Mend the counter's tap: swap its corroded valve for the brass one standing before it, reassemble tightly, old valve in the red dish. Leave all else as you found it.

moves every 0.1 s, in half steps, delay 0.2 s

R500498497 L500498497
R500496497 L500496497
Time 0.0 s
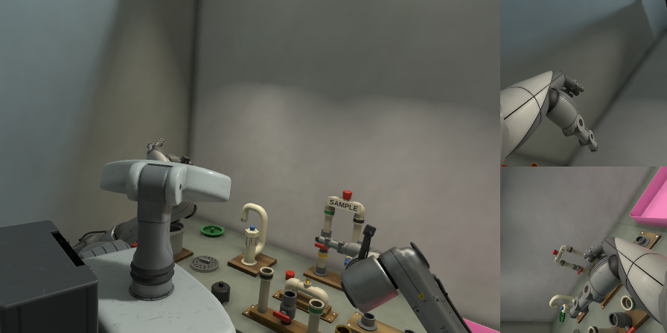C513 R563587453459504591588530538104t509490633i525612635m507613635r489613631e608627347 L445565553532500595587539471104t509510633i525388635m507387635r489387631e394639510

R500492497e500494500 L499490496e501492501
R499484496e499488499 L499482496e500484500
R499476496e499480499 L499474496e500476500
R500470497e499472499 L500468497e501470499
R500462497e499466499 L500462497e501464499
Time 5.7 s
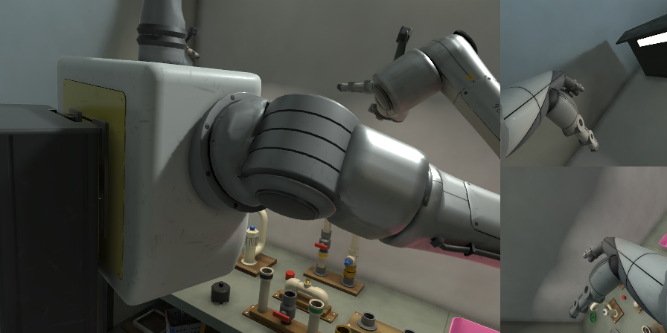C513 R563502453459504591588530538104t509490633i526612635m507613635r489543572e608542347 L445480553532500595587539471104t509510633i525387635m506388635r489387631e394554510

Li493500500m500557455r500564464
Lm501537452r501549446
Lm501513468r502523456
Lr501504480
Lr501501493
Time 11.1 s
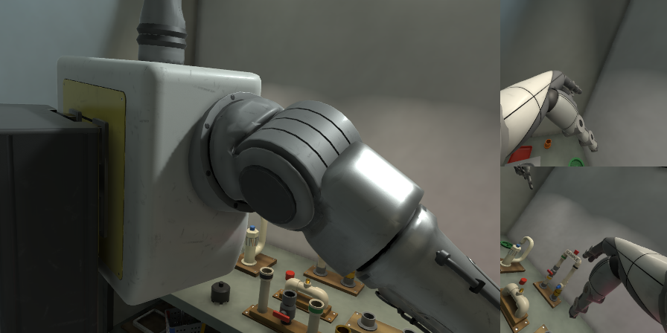C513 R579583453505574567506433574104t509490633i526612635m506613635r489543572e591571315 L477547561540557572577522440073t509510633i517389635m506453580r489456571e425593492

L627618424463528510500e596548423
L615598418469528508500e585536427
L601576421474524505500e574528436
L581554432479520504500e561516448
L559536446484516504500e545508460
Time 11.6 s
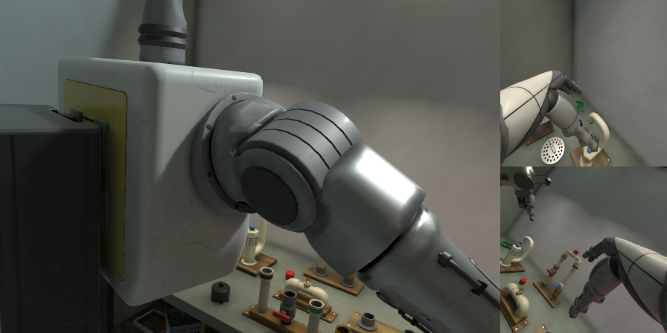C513 R579583452505574567506433574104t509490633i526612635m506613635r489543572e591571315 L513581538548579538557504418073t509510633i517389635m506453580r489456571e448606471

L535520464490512501500e526504475
L513508485e513502490
hold
L496498501
hold
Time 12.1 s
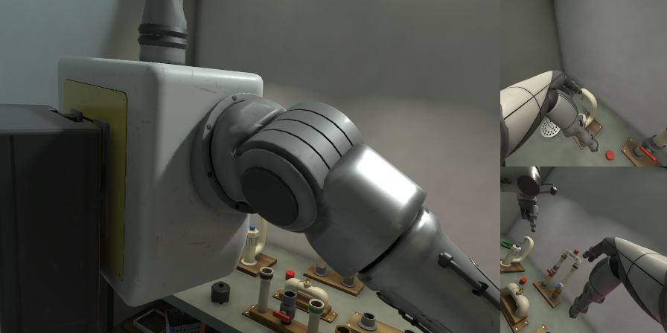C513 R579583452505574567506433574104t509490633i526612635m506613635r489543572e591571314 L520585531549582529551500414073t509510633i517389635m506453580r489456571e455607465

hold
hold
L496498498
L494496500
hold
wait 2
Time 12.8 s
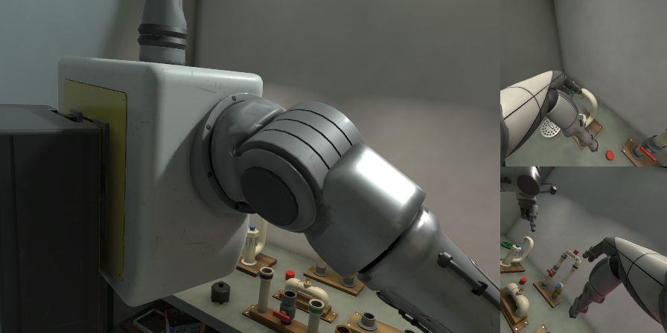C513 R579583452505574567506433574104t509490633i526612635m506613635r489543572e591571314 L519585531549582529551500414073t509510633i517389635m506453580r489456571e455607465

B500505500
B500515500
B500529500
L490502507 B500542500
B500552500
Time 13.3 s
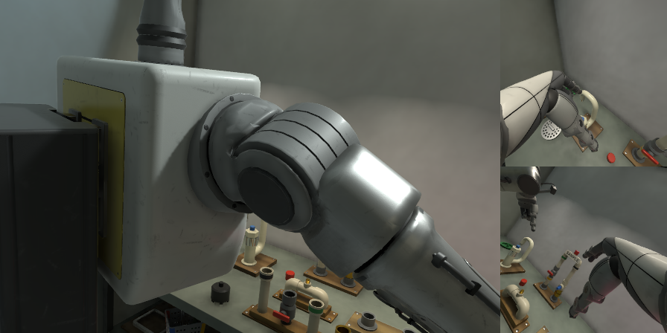C513 R576583456504574567506433574104t509490633i526612635m506613635r489543572e587571320 L516584535549582530551500414073t509510633i517389635m506453580r489456571e450607470

B500558500
R499498499500500500500 B500561500
B500560500
B500556500
B500549500
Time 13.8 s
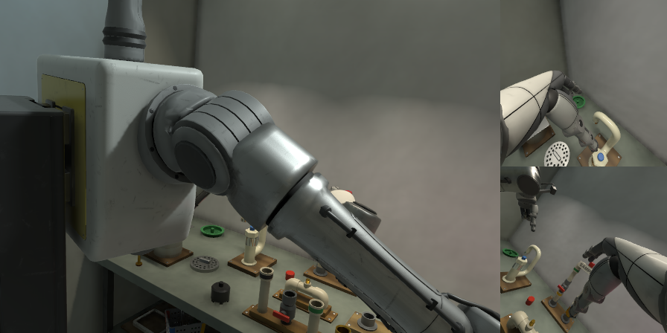C513 R552583483504574567506433574104t509490633i526612635m506613635r489543572e567571343 L493585562549582529551500414073t509510633i517389635m506453580r489456571e430607493

B500539500
B500527500
B500514500
hold
hold
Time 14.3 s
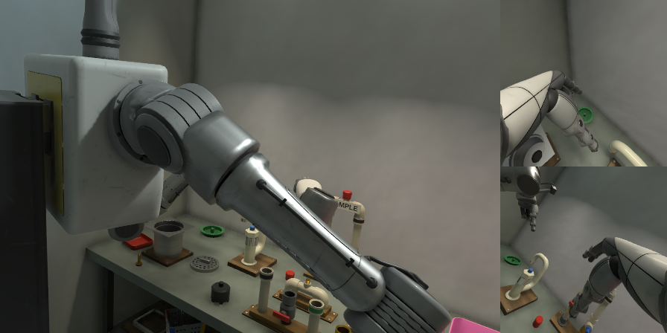C513 R542583495505574567506433574104t509490633i526612635m506613635r489543572e554571356 L482585574550582529551499414073t509510633i517389635m506453580r489456571e418607507

hold
hold
hold
Rt501504501i500497501m500498500 L499504499500506503500t501496501i500503501
Rt501508501i500494501m500494500 L507506490500512506500t501492501i499506501
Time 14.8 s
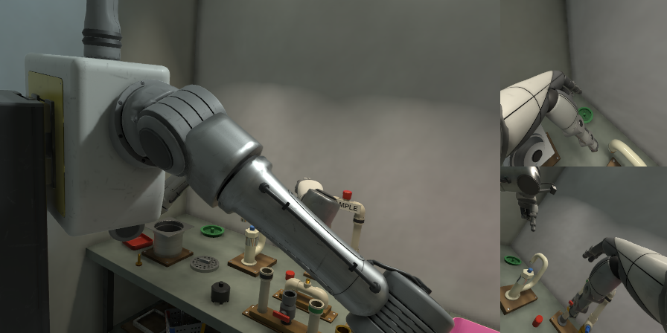C513 R542583495504574567506433574104t509490633i526612635m506613635r489543572e555571357 L483585573549582529551500414072t509510633i517389635m506453580r489456571e418607507

Rt502510500i500491500m500491500 L517508484501518510500t502490500i500509500
Rt502510500i500490499m500490500 L523512481501524513500t502490500i500509500
Rt502510500i500491499m500490500 L525516479501530516500t502490499i500509499
Rt502510500i500491500m500489500 L526518478501532516500t502490496i500510496
Rt502510500i500490500m500489500 L526518478501532516500t503490493i500510493
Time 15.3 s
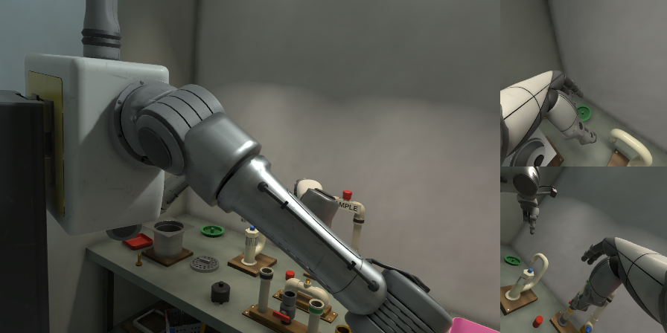C513 R542583494504574567506433574079t511504634i526598635m506600635r489543572e555571357 L488588569545587521534505406051t511495634i516403636m506453580r489456571e416607508

Rt502510500i500490500m500489500 L528520477501532516500t503491490i500509490e488494519
Rt502510500i500490500m500490500 L528518477501532516500t502491492i500509492
Rt500503500i500495500m500495500 L526518478501532516500t502490496i501509496
Rt500502500i500495500m500495500 L528518477501532516500t502492499i501510499
Rt500499500i500499500m500499500 L528518477501532518500i501506500
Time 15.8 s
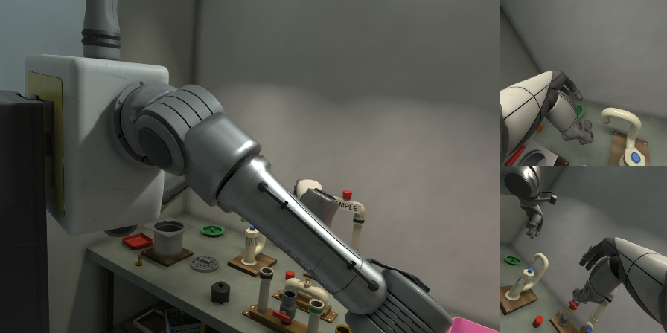C513 R542583494504574567506433574049t513519634i526584635m506584635r489543572e555571357 L496594562535593510503509400026t515479623i517420624m506453580r489456571e413606512

Rt501511499i499494500m500494499r500501498 L528518477501532518500i500504500
Rt500501500i500499500m500499500r500500499 L529518475501532516500t501497500
Rt500503500i500498500m500498500 L528518477501532516500t499502500i500504499
Rt499497500i500501500m501501500r500500501 L528518477501532516500t500493498i502512496m500500497r500500497e505486523
Ri500501500 L529518475501532516500t500498499i500502499m500499500r500501500e506484524
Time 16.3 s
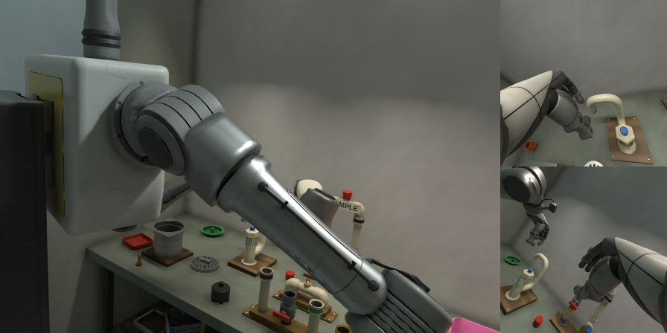C513 R542583494504574567506433574041t514522634i525580635m506580635r489543571e555571357 L503600556521598503472509404017t516474622i517427624m506453580r489456571e414604517

Rm500501500 L529518475501532516500t500498500i499496501m500500501r500500501
L528520477500532517500i499494502
L526518475498530516500
L523514478501526513500
L519512482501522510500
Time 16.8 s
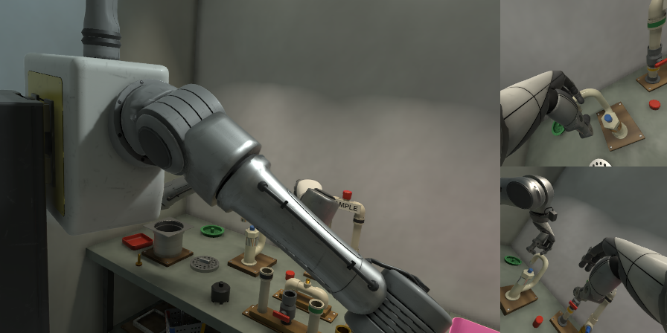C513 R542583494504574567506433574044t514521634i525581635m507581635r489544572e554571357 L512606548504600500442502419015t516471622i518427624m506453580r489456572e418600522

L510506490500512506500
L500500497
hold
hold
hold
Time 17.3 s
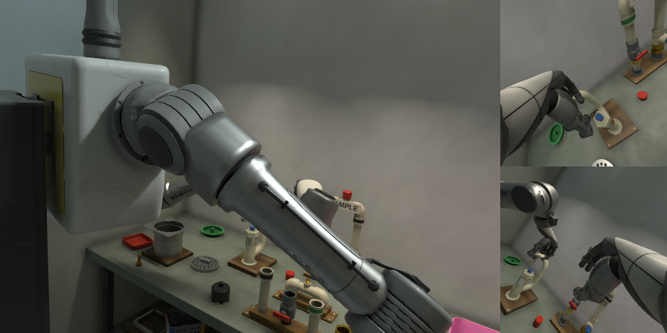C513 R542583494504574567506433574044t514521634i525581635m507581635r489544572e554571357 L514608547500600500436500423015t516471622i518427624m506453580r489456572e419599524

hold
L499498499
R497498500
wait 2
L499518496
L499538493
L499548493
L499548493
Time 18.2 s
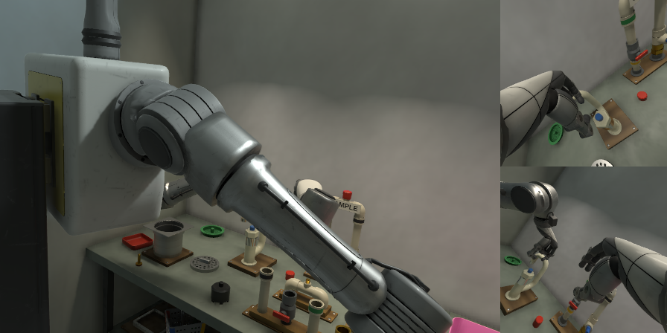C513 R542583494504574567506433574044t514521634i525581635m507581635r489544572e554571357 L514610546500600500436500423015t516471622i518427624m506453580r489456572e418600522

L497542494
L497532494
L497518497
hold
hold
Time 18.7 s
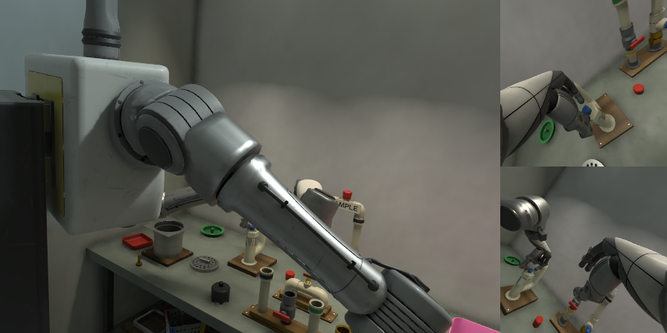C513 R542583494504574567506433574044t514521634i525581635m507581635r489544572e554571357 L514622545500600500436500423015t516471622i518427624m506453580r489456572e415602519

Lt500498500i500502500
Lt501495500i501505500
hold
Lt501495500i500505500
Lt501495500i500505500
Lt500500501i500505500
